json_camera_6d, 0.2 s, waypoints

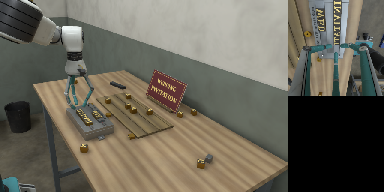R -285 38 1037, -5 91 40, -100 -2 -7, 31, tips 0 -23 199, 21 12 200, -16 9 198. Base. Camera 529, 3 -92 -40
{"arm": {"position": [-0.285, 0.038, 1.037], "rotation": [0.058, 0.405, -0.912, -0.997, -0.022, -0.074], "gripper": 0.031, "thumb": [0.000, -0.023, 0.199], "index": [0.021, 0.012, 0.200], "middle": [-0.016, 0.009, 0.198]}, "base": [0.000, 0.000, 0.000]}

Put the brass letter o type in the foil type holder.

{"arm": {"position": [-0.303, 0.005, 1.085], "rotation": [0.126, 0.401, -0.908, -0.991, 0.010, -0.133], "gripper": 0.034, "thumb": [0.000, -0.023, 0.199], "index": [0.021, 0.011, 0.200], "middle": [-0.019, 0.011, 0.199]}, "base": [0.000, 0.000, 0.000]}
